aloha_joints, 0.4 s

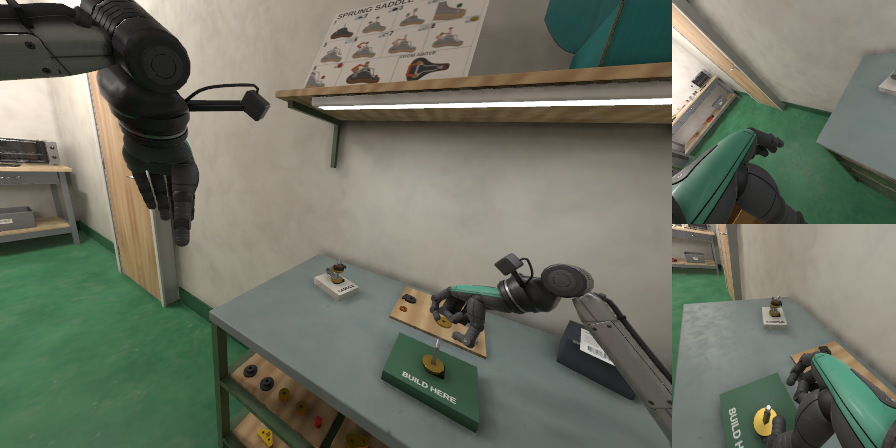R joints -18 48 65 121 83 -88 22, 370 -463 968, 11 43 -90, 95 -30 -2, 26, tips 16 18 107, 16 74 108, 6 43 74, -10 40 66, -21 39 59. L joints 125 13 -76 76 75 -97 61, 563 -27 1164, 0 0 -100, -100 0 0, 96, tips 15 12 123, 21 -106 124, 4 -106 125, -13 -107 122, -28 -104 102. Torso joints 188. Base. Camera 172 -48 1280, 81 -52 -27, -51 -85 10
[2.179, 0.224, -1.331, 1.326, 1.302, -1.692, 1.059, 1.00, 0.015, 0.012, 0.123, 0.021, -0.106, 0.124, 0.004, -0.106, 0.125, -0.013, -0.107, 0.122, -0.028, -0.104, 0.102, -0.323, 0.842, 1.141, 2.116, 1.455, -1.540, 0.387, 0.27, 0.016, 0.018, 0.107, 0.016, 0.074, 0.108, 0.006, 0.043, 0.074, -0.010, 0.040, 0.066, -0.021, 0.039, 0.059, 0.188, 0.000, 0.000, 0.000]

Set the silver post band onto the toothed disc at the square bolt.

[2.181, 0.224, -1.330, 1.325, 1.303, -1.693, 1.058, 1.00, 0.015, 0.012, 0.123, 0.021, -0.106, 0.124, 0.004, -0.106, 0.125, -0.013, -0.107, 0.122, -0.028, -0.104, 0.102, -0.313, 1.070, 1.103, 1.728, 1.460, -1.516, -0.023, 0.23, 0.016, 0.021, 0.106, 0.017, 0.070, 0.107, 0.006, 0.043, 0.073, -0.010, 0.040, 0.066, -0.021, 0.039, 0.060, 0.187, 0.000, 0.000, 0.000]
